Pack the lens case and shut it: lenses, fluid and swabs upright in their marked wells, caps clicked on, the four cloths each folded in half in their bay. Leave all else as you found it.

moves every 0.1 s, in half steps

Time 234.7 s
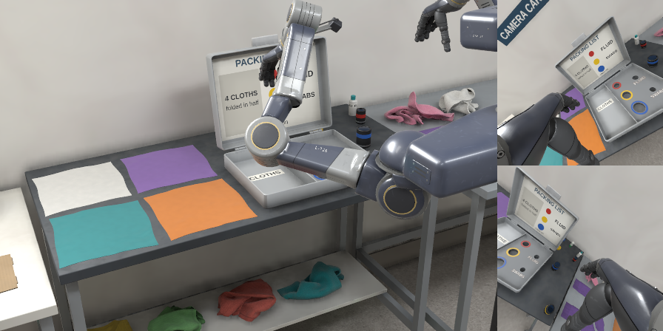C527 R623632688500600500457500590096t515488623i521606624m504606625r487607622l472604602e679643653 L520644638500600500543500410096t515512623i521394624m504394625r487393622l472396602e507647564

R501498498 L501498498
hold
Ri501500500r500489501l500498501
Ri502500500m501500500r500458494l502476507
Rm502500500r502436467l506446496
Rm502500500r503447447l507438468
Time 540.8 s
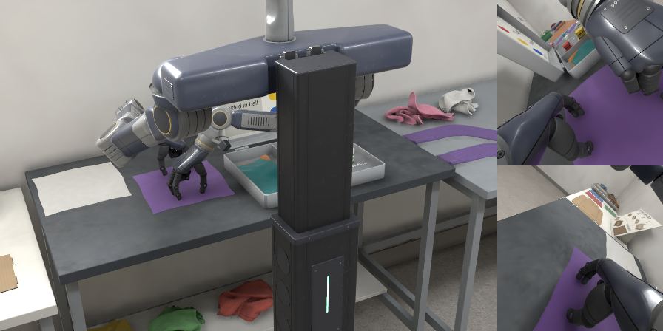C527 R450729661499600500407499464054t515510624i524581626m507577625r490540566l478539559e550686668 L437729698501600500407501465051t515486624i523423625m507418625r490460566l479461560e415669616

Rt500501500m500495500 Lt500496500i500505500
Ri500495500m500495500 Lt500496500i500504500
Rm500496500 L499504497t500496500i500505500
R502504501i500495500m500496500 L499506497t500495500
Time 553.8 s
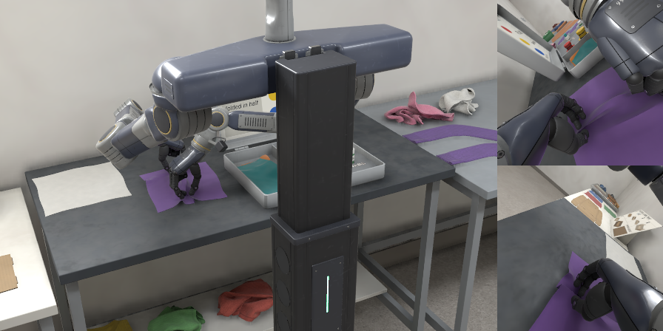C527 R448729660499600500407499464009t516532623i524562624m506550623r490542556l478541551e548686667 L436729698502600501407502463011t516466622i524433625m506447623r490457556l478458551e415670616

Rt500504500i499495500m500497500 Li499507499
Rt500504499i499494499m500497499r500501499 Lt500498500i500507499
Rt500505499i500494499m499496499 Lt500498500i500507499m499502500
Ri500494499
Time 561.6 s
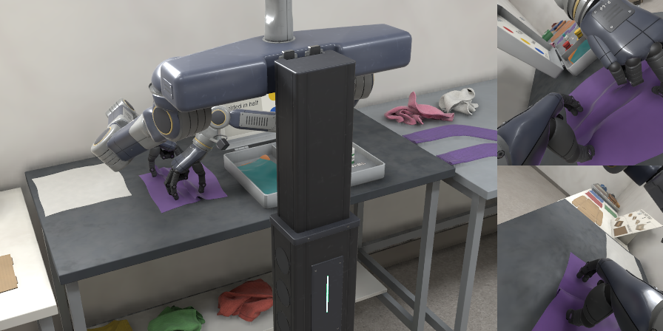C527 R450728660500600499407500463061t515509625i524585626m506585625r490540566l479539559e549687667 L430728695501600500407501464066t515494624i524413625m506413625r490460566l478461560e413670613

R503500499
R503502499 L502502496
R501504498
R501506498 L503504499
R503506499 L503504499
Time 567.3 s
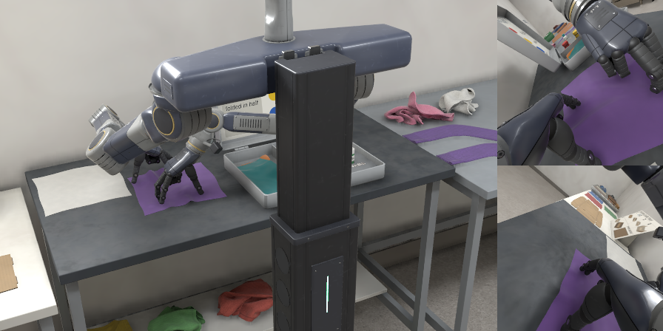C527 R444730657499600499407498463096t515488623i524606624m506606625r490540566l479539559e545686667 L420730690503600501407503463096t519513622i524394624m506393625r490460566l478461560e411671609

Lt501498501
hold
Lm500502501
Rm500495501
Lt501497501m500501501
Rt500502500i500498501m500493500 Lt501496502i500501501m500503501
L503500499t501495501
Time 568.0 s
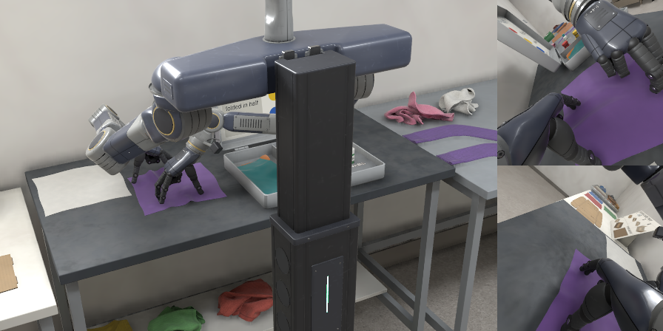C527 R444729657499600499407498463096t515488623i524605624m506605625r490540566l479539559e545686667 L420730690503600501407503463096t519513622i524394624m506395626r490460566l478461560e411671609

R504500500m500492500 L503494499t501495501m500504500
R504498500t500501501 L503488499499500502500t501495501
R504494502 L503484499t500497501i500499500m500501500
R504492500 L503482497499500502500t498501501m500499500
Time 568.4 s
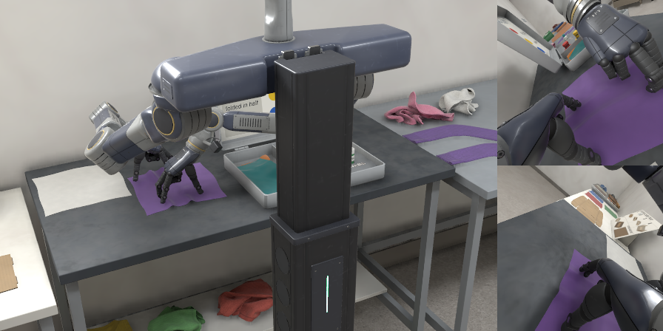C527 R445729658500600499407499463096t515490624i524604625m506599626r490540566l479539559e545686667 L420727690502600501407502463096t520508623i524397625m506398626r490460566l478461560e410670609

R503490499503500499500m500502500 L503486497t497501501i500501500m500500499
R501488498m500505500 L508488501499500502500
R501488498t500501501i500498501m500504500 L514492504t497497500i500502500m500502499
R503490499 L517494505t498494502i500502501m500502501r500500499l501500499
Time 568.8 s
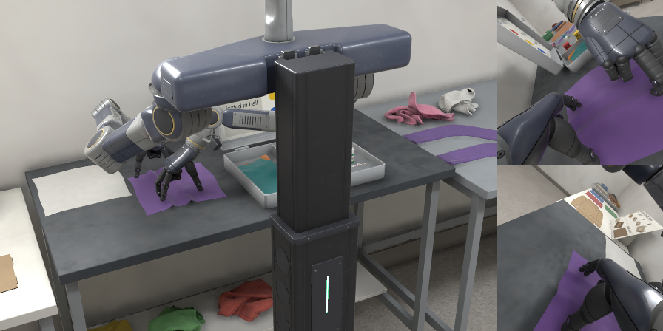C527 R445727657500600500407500463096t515490624i524604625m506602626r490540566l479539559e545685668 L421725690501600500407501463094t516507624i524399625m506399625r490460566l478461560e410670609

R503490499t500504501i500496501m500498500 L521494507t498498500i500502500m500503501r500500499l501500500
R504490502t500505502i500498501m500499500 L523494508t499495501i500503501m500504501
R506492502t500515503i500494501m500494500r500500498l500500498 L523498508t500486502i500508501m500509500r500500498l500499498
R506496502t500503500i500497500m500496500r499500500l500499500 L523500508t500498500i500502500m500502500r500500501l500499500
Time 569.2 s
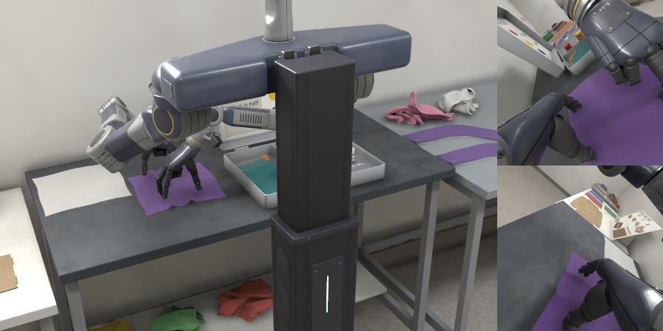C527 R445725658500600500407500463084t515500626i524598626m506599626r490540565l479539559e545685668 L426725692501600500407501463078t515498626i524404627m506405626r490460565l479461559e411670611

R506502500t500500499m500496500l500500501 L523500508t500491501i500504501m500504500r500500499l500500499
R504506500t500497498i500499499m500496500r500500501l500500501 L520500509t500508498i500496499m500499500r500500501l500500501
R503506499t500500499i500498499 L519500506t500501500i500499500m500503500
R501508498t499500500i500501500m500500499 L516502504t500489500i500505500m500508499r500500499l500500499
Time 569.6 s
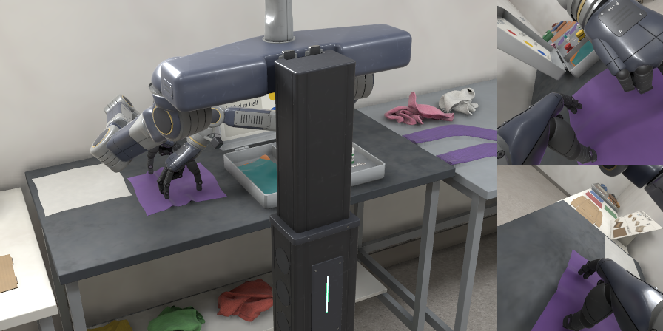C527 R446726658500600500407500463081t515499624i523595625m506594626r490540566l479539560e545685668 L430725694501600500407501463080t515500625i524403626m506407626r490460566l478461559e413671612

R501510498t500512501i500495501m500494500r500500498l500500499 L510506502t500500499i500501499m500500499r500500501l500500501
R503508497t500501500i500499500m500500499r500501500l501500500 L504510500i500501499m500497500
R503506497r500500501l500500501 L503510499r500500501
R501504498m500503500r500500501l500500501 L501508498l501500500
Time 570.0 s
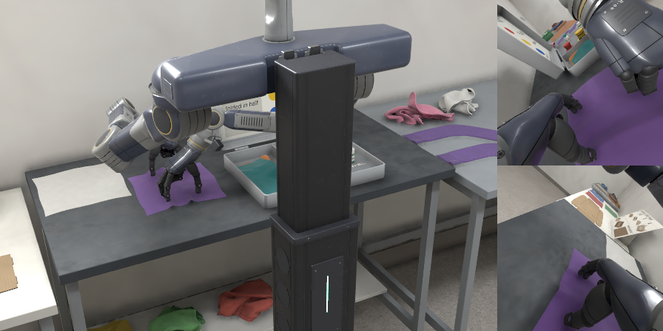C527 R446728658500600500407500463078t515501625i523594626m506594625r490540566l479539560e546686667 L431728695501600500407501463079t515500624i524405626m506406625r490460566l478461560e414671613

R501502498 L501508498
Lt500501500
L503500497
hold
hold
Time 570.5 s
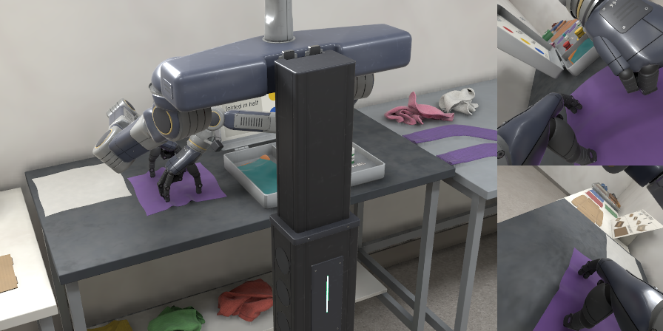C527 R446728658500600500407500463080t515500624i523595626m506595625r490540566l478539560e546686667 L431728695501600500407501463081t515501624i524405626m506406626r490460566l479461560e414671613

R503500499
R503502499 L501502498
R503506499 L501504498
R501508498 L503506499
R503508499 L503506497
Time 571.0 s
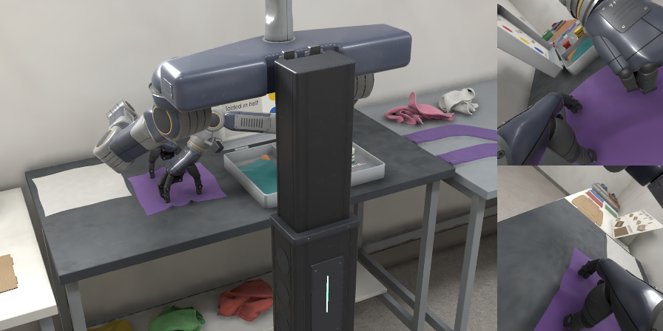C527 R446729658500600500407500463080t515500624i523595626m506594625r490540566l478539560e546686667 L431729695501600500407501463080t515501624i524405626m506406625r490460566l479461560e414672613

R503508499 L503508497
hold
L501506498
Rt500499500m500500501 Lt501498500
hold
Lm500498500
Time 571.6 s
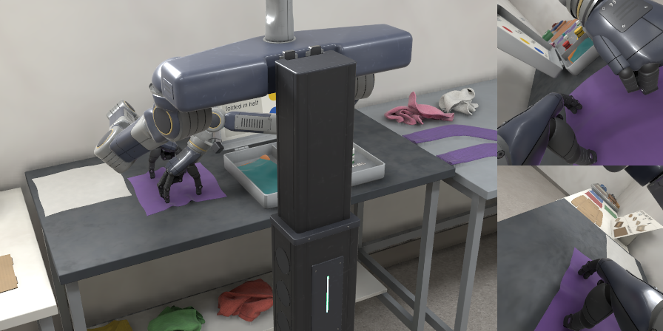C527 R445729658499600500407499463080t515499624i523595626m506594625r490540566l478539560e546686667 L431729695501600501407501463081t515502624i524405626m506406625r490460566l479461560e415672613

hold
Rm500501501 Lt501498501
Rt500502500i500498500m500497501 Lt501494501i500502500m500502501
Rt500505500i500496500m500495500 Lt500493501i500504500m500505501
Ri500496500 Lt500495500i500504500
Rt500505500i500495500 Lt500495500i500504500m500505500
Rt500506500i500495500m500499500 Lt500495500i500505500
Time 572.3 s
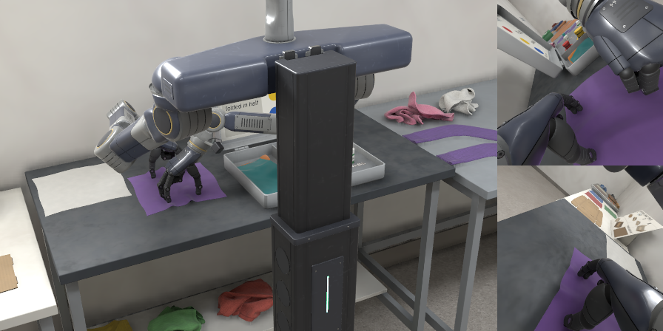C527 R445729658499600500407499463076t515500624i523589625m506593625r490540566l478539560e546687667 L431729695501600501407501464076t515500624i524410625m506407625r490460566l479461560e415672613

Rt500506500 Lt500494500m500505500
Rt500507500i500495500 Li500505500m500501500
Lt500493500i500505500
Rt500507501 Lt500493500
Rt500507501i500495500 Li500505500
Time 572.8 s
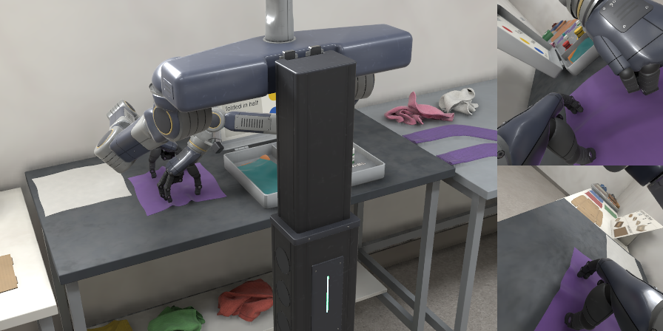C527 R446729658499600500407499463073t515503624i523588625m506594625r490540566l478539560e546686667 L431729695501600501407501463072t515497624i524414625m506407625r490460566l479461560e415672613

Lt500493500i500505500
R503506499501500498500t500506500i500495500 Lt500493500
Rt501500500i500495500 Lt500493500i500505500
Rt500499500 Lt500492500i500501500
Ri500495500
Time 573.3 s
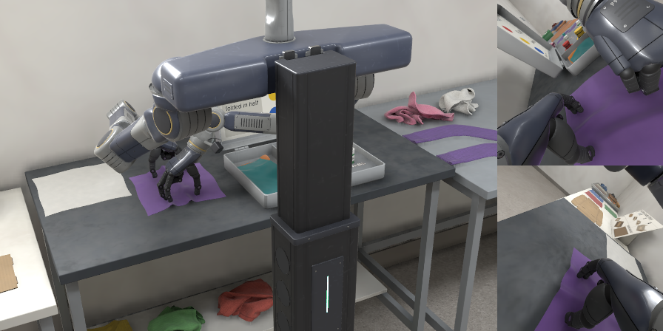C527 R445729658500600500407500464070t515504624i523585625m506593625r490540566l478539560e546686667 L431729695501600501407501463069t514494624i524414625m507407625r490460566l479461560e415672613

R504508500i500495500 Lt501493501
Ri500495500 Lt501493501i500501500m500501500
Rt500502500i500499500m500499500 Lt501498500
Rt501506500i500497500m500497500r500500499l500500499 Lt501493500i500503500m500503500r500500499
Rt501511500i500494500m500494500r500500497l501500497 L503504497t501489500i500505500m500505500r500500497l500500498
R504510500t501512500 Lt501486500i499506500m500506500
Rt501512500i500493500m500494500r500500497 L502506496t501487500m500505500r500500497l501500497
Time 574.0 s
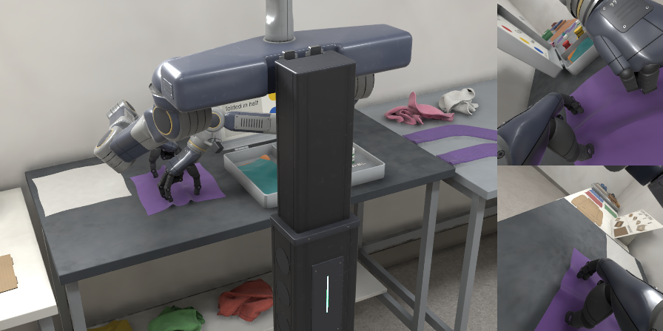C527 R446729658500600500407500464066t515506624i524585625m506589625r490540564l479539558e546686667 L431729695501600500407501463061t515491624i524417625m507411625r490460564l479461558e414672613

R504508500t501512500i500492500m500495500r500500497l501501497 Lt501487499i500505500m500504500r500500497
Rt501512500i500492500m500496500r500500497 L503506499t501488499i500505500m500504500r500500497l501499497
Rt501511500i500491500m500496500r500500497 Lt501488499i500505500m500504500r500500497
Rt501511499i499491499m500496500r500500497l500500498 Lt501490499i500507500m500504500r500500497l500500498
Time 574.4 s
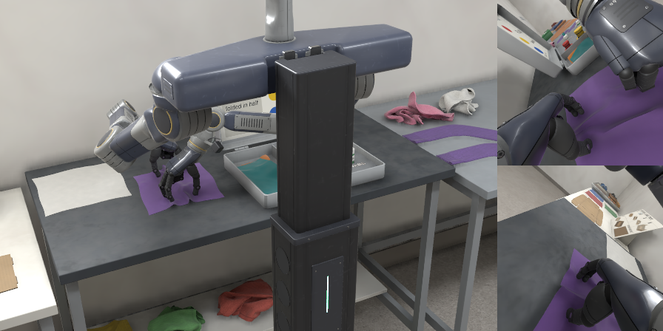C527 R446729658500600500407500464058t515511625i524582625m506584625r490540561l479540555e546686667 L431729695501600500407501463049t515482624i524420625m506416625r490460561l479460555e415671613

Ri499491499l500500498 Lt501491499i500507499m500504500r500499497l500500498
Rt501511499i499492499m500497500r500501497l500500498 Lt501492499i500508499m500504499l500500498
Rt501511499i500493500m500496500l500501498 Lt500494499i500508499m500505499r500499498l500499498
Rt500511499i500495500m500495500 Lr500499498
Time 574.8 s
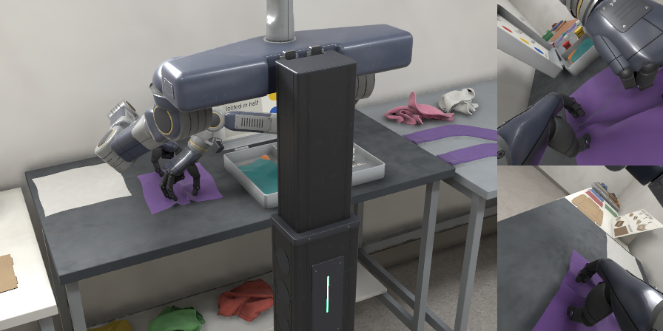C527 R446729658500600501407500464048t515515624i523573625m506582625r490541558l479540552e546686667 L431729695501600501407501464037t516475623i524425625m506421624r490459558l479460553e415672613

Rt500511499m500494500r499501499 Lt500495499i499506499m500503500l500499499
R501508498t500510499i500496500m500494500l500501499 Lt500496500i499507500m500503501r499499499l500499499
Rt501509499i500495500m500494500r499501499 Lm500502500r499499499
Rt501508499m500494499r500501499 Lt500497500m500502500r499498499
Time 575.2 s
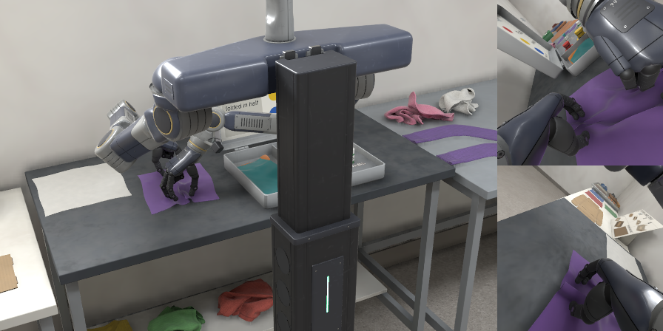C527 R446729658500600500407500464035t515524623i523570625m506577625r490542557l478542551e546686667 L432729695502600501407502464029t516469623i523427625m506424625r490458556l478459551e415672613

Rt500506499i500494499m500495499r500502499 Lt500497500i500508499m500503500
Rt500505499i500493499m500496499 Lt500497500m500503500
Rm500497500 Lt500497500i500509499m500503500
Rt500503500i500493499m500497500 Lt500497500i499509499m500503500
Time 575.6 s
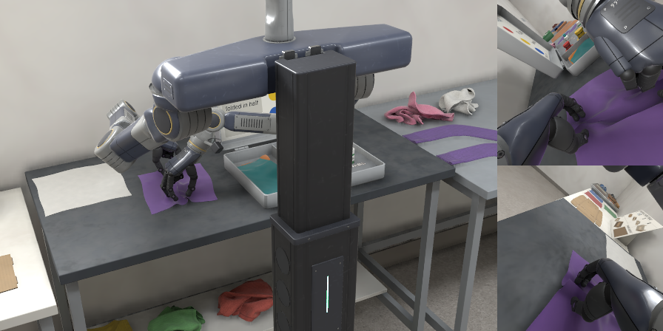C527 R445729658499600500407499464025t516530622i524569625m506571624r490543556l478542551e546686667 L431729695502600501407502463023t516466623i524429625m506428624r489457556l478458551e415672613

Rt500503500i499493499 Li499509499
Ri499492499m500498500 Lt500497499m500503499
Rt500503500m500498500 Lt500497499i499508498
Rt501503500i500492499m500498500 Li499508498m500502499
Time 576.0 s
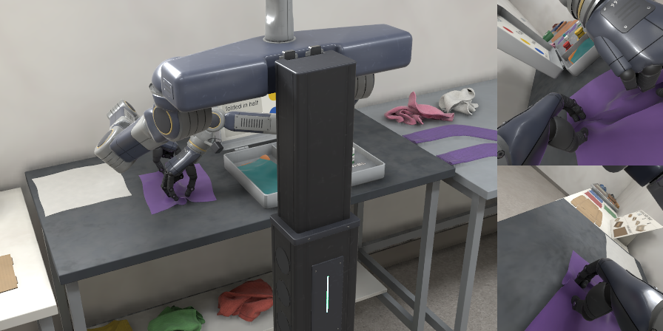C527 R445729658499600500407499464021t515532623i523567625m506569624r490543556l478542551e546686667 L431729695502600501407502463016t516463622i523432625m506431624r489457556l478458551e415672613

Ri500491499m500498500 Lm500501500
Rt500503499m500497500
Rt500503499i499491498
Ri499491498m500497500 Lt500499500m500501500
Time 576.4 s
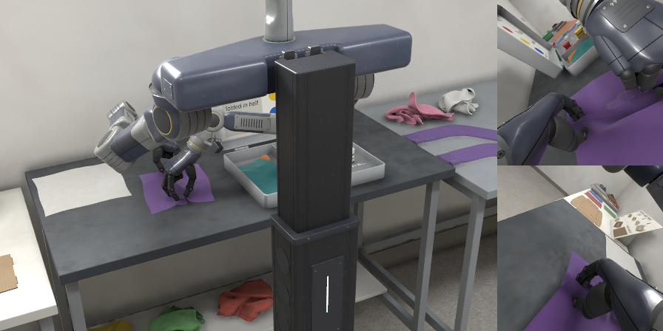C527 R445729658499600500407499464015t516536622i524564626m506566624r490543556l478542551e546686667 L431729695502600501407502464013t516462622i523435624m506432624r489457556l478458551e415672613

Rt500502500
hold
Rt500502500i499493498m500499500 Lt500499500i500505500
Rt500502500i499493499m500498500
Lm500501501
Rt500502500i499493499 Lt500498500i500506499m500502500
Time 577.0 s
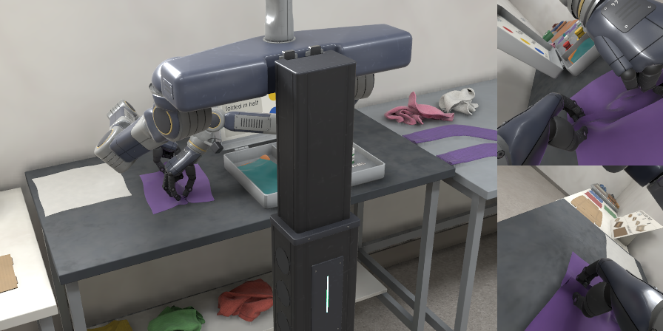C527 R445729658499600500407499464008t516539622i524561626m506562624r490543556l478542551e546686667 L431729695502600501407502463011t516461622i523436625m506433624r489457556l478458551e415672613

Rt500502500i499492498m500498500
R506508500t500502500 Lt500498500i499506499m500502500
Rt500502500i499492498m500498500 Lt500498500i499506499m500502500
R506506500t500502499i499492498m500498499
Rt500503499 Lt499498499i499507498
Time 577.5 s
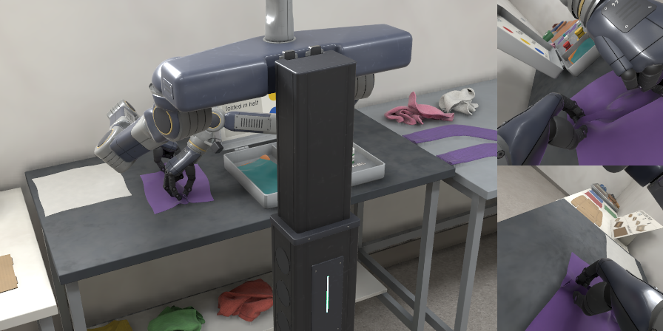C527 R445729658499600500407499464003t516541622i523557625m506560624r490543556l478542551e546686667 L431729695502600501407502463007t517458622i523438626m506436624r489457556l478458551e415672613

Lt499498499m500502500
R504506502m500499500 L495504496
hold
L497504497i500504499
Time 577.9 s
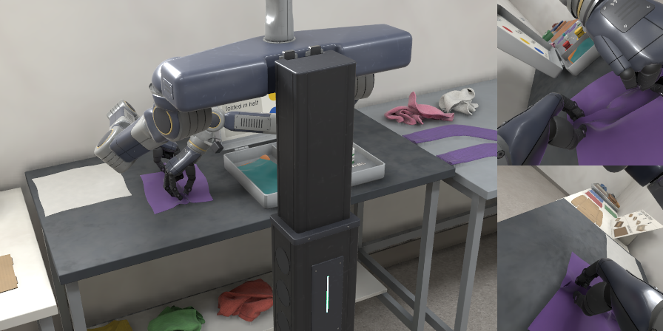C527 R445729658500600500407500464002t516541622i523556625m506559623r490543556l478542551e546686667 L431729695501600500407502463003t516457621i523441624m506437624r489457556l478458551e415672613

Ri499495498 Lt500499500
hold
Rm500499500
L500504496t500499500i499504499m500501500
hold
R504504502
Lt500498500
hold
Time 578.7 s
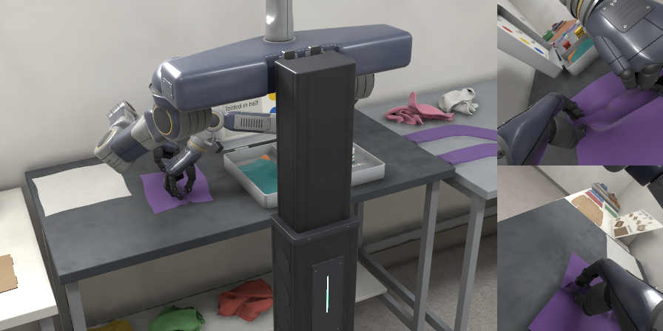C527 R446729658500600500407500464001t516541622i523555625m506559624r490543556l478542551e545686667 L431729695501600501407501463001t515456622i523442624m506438624r489457556l478458551e415672613

Li500504499
Lt501498499m500501499
Li500505499
Lt501498499m500501500
hold
L498506495
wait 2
Rt500505498i499494498m500498499 Lt500495498i499505498m500502499
R503502499t501509497i499492498m499496499 L498504495t501491497i499507498m500504499
Rt501510496i499491497m499495498 Lt501490496i499508497m500504498
R503500499 L497502497
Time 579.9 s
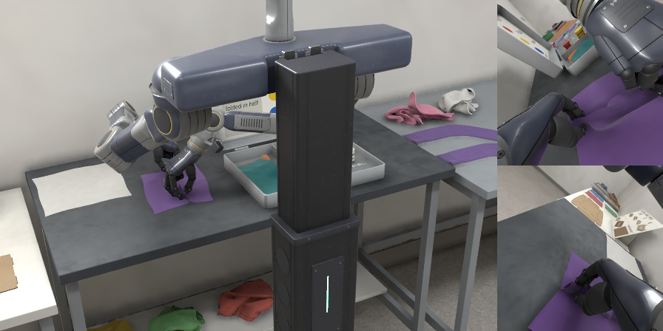C527 R446729658500600500407500464000t515541622i524554625m506558623r490543556l478542551e546686667 L431729695501600501407502463000t516455621i524443625m506441623r489457556l478458551e415672613

R503500499t501511496i498491497 Lt501490496i498509497m500503498
L500500496
Rm500496499 Lm499503499
Rt502511496
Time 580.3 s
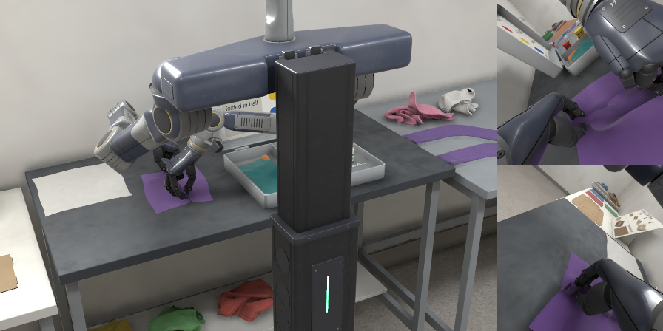C527 R446729658500600500407500463000t515542622i524553625m505557623r490543556l478542551e546686667 L431729695501600500407501463000t515455621i523443625m506441623r489457556l478458551e415672613

hold
Rt502512496i498491497m500496498
R501498498
R501494498 L501494498
R501488498i497490496m500495498 L501486498
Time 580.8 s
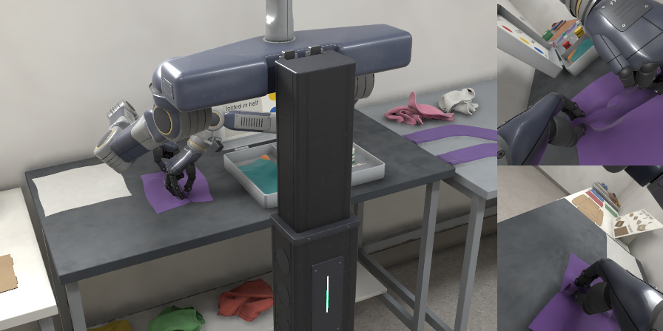C527 R446729658500600500407501463000t515542622i524553626m506556623r490543556l478542551e545686667 L431729695501600500407501463000t515455622i523443625m506441623r489457556l478458551e414672613

R501478498t502512495 L501478498
R503472499499500502500 L502472496
R503468499 L503468499
R503466499 L503464499
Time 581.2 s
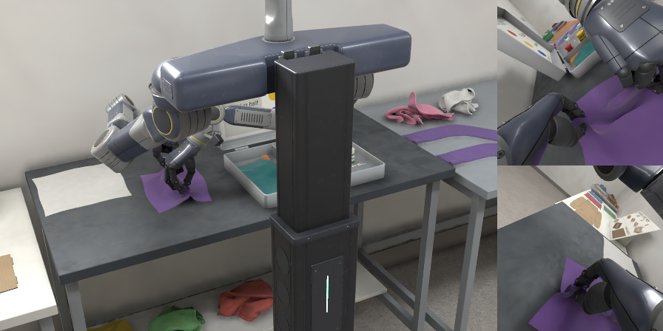C527 R446723658500600500407500464000t514542622i524554626m506556623r490543556l478542551e545685668 L431724695501600500407501463000t515455622i523443625m506441623r489457556l478458551e413671612

R503464499 L501464498m500504499
R501464498 L501466498
R502466496 L502464496
R503464497500498500500 L502464496
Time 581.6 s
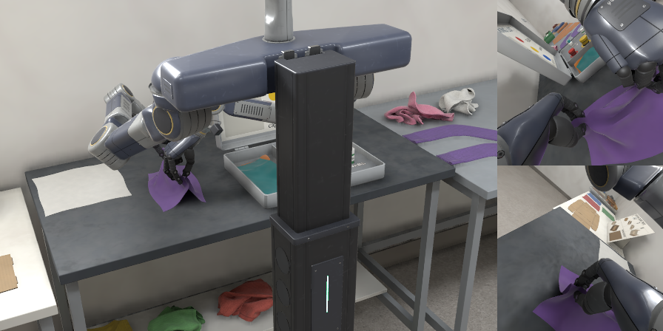C527 R446715658500600500407500464000t514542622i524554626m506556623r490543556l478542551e544683670 L430716695501600500407501463000t515455622i523443625m506442623r489457556l478458551e411669612

R503464497 L502464496499498502500
R503466497 L500466494
R503468497e496484514 L502468494e489484500
R504470495e496484514 L502470496
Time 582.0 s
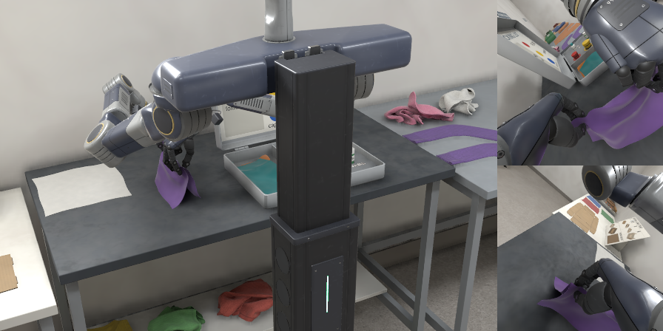C527 R446708658500600500407500463000t514542622i524554626m506556623r490543556l478542551e543680673 L430709694500600500407500463000t515455622i523443625m506442623r489457556l478458551e409666612

R507472494500498500500 L502470494500498500500
R508472491 L507470490
R511470485500498500500 L510472487
R514470482 L512472481500498500500
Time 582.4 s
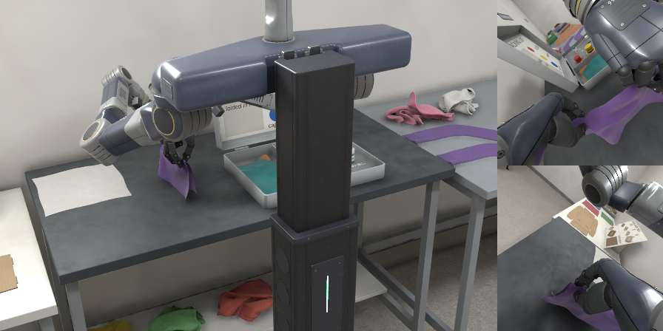C527 R448702656500600500408500461000t514542622i524554626m506556623r490543556l478542551e543677675 L431702692500600500408500462000t515455622i523443625m506442623r489457556l478458551e407665610

R516472478500498500500 L514472478
R519476475 L515474476500498500500
R519478475500498500500 L517476475
R521480476 L520478474500498500500
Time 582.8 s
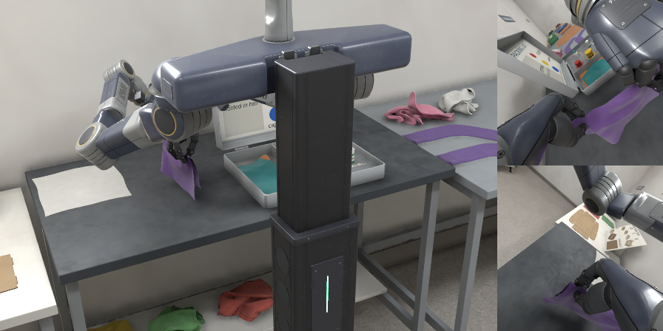C527 R451696651500600500408500460000t514542622i524554626m506556623r490543556l478542551e543677675 L434697687500600500408500460000t515455622i523443625m506442623r489457556l478458551e406666607

R521482476500498500500 L519482475
R521486476 L517486475498498499500
R522490479498498499500 L519488475
R524492480498496499500 L520490478500498500500
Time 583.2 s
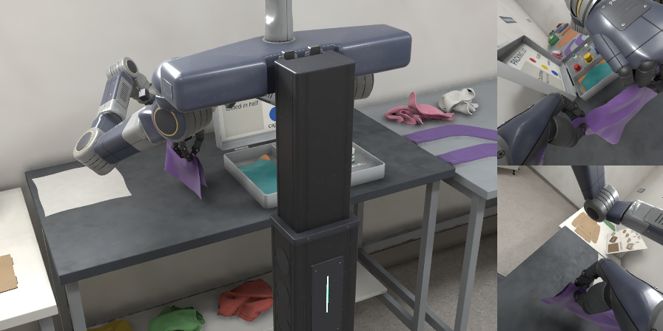C527 R456693646500600500409500459000t514542622i524554626m506556623r490543556l478542551e545677675 L438693682500600500409500459000t515455622i523443625m506442623r489457556l478458551e405668603

R526492479 L522492479e495504487
R528492479500498500500e514500502 L526492479500498500500
R530494480500498500500 L528492479
R530494480 L528494479500498500500
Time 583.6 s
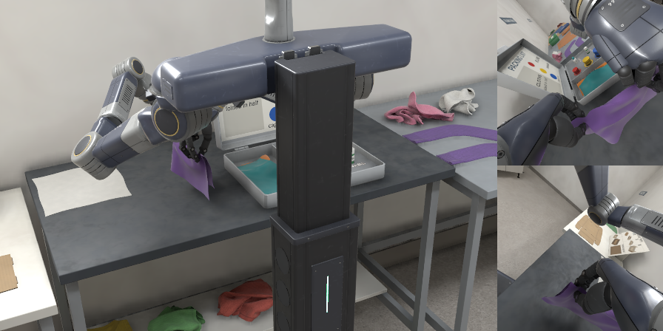C527 R461692642500600499410499457000t514542622i524554626m506556623r490543556l478542551e548678675 L443692678500600500409500458000t515455622i523443625m506442623r489457556l478458551e404670600

R527496483500498500500 L526496479500498500500
R523498486 L522496483500498500500
R518498488500498500500 L518498488
R512500492 L512500492
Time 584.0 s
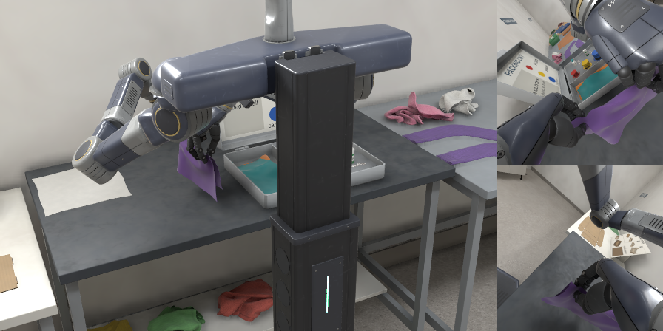C527 R466691639499600499410499456000t514542622i524554626m506556623r490543556l478542551e551680674 L448691674500600500410500456000t515455622i523443625m506442623r489457556l478458551e405672599

R508500497 L507500494
hold
R501498498
hold
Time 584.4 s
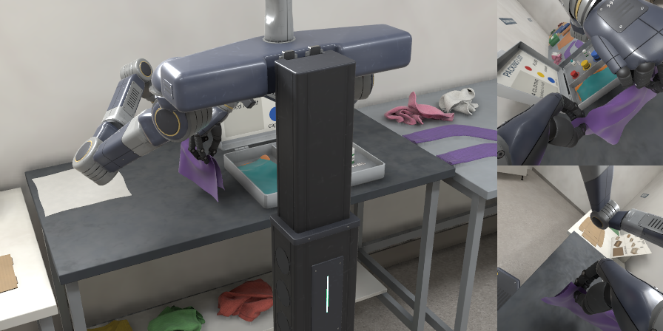C527 R467691639500600499410499456000t514542622i524554626m506556623r490543556l478542551e552680674 L449691674500600500410500456000t515455622i523443625m506442623r489457556l478458551e405672599

hold
hold
hold
R513494501 L510492502
R522486505 L522486505
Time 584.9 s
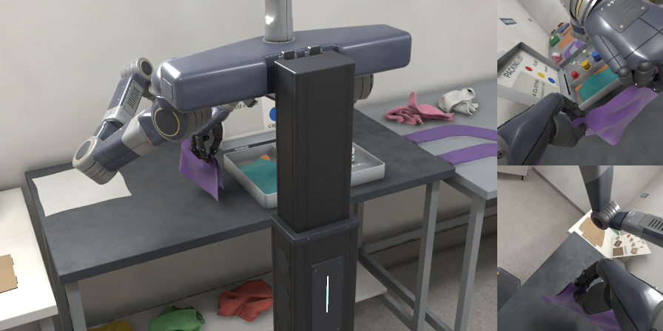C527 R468690639500600499410499456000t514542622i524554626m506556623r490543556l478542551e552680674 L450690674500600500410500456000t515455622i523443625m506442623r489457556l478458551e405672599

R532480507 L534480508
R539476510503502499500 L542476509
R546478515 L547476513
R549482517 L549480517
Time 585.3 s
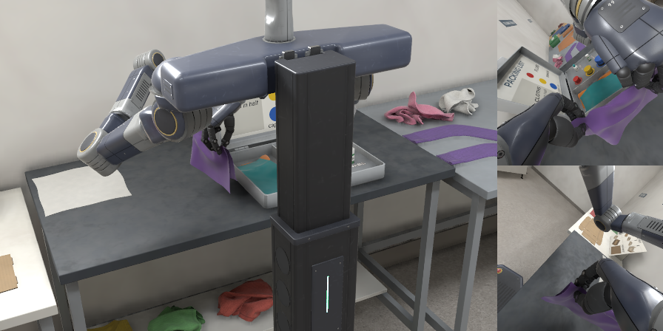C527 R477686642500600501410500457000t514542622i524554626m506556623r490543556l478542551e557680674 L459686677500600500410500457000t515455622i523443625m506442623r489457556l478458551e407669605

R549490518 L549488518e512482533
R548494520 L550494521
R550496521e549506488 L550496521
R550498521e547506485 L550498521
